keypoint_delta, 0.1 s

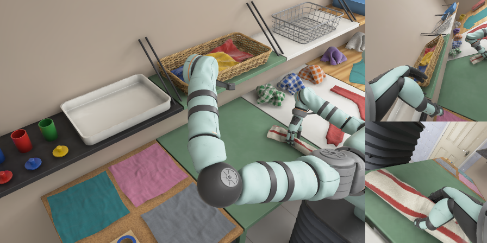R 462 1011 1035, 14 98 -16, -76 1 -65, 29, tips 13 16 105, 18 58 106, 3 56 106. L 51 568 801, 1 98 17, -8 17 -98, 70, tips 12 2 104, 18 -80 105, 3 -81 105. Base. Camera 1028, -3 65 76, 100 4 0

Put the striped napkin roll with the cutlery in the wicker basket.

R500500500492500493508500507t500505500i500494500m500494500 L500500500500501495501499504t500500500i500501500m500500500 B500500500
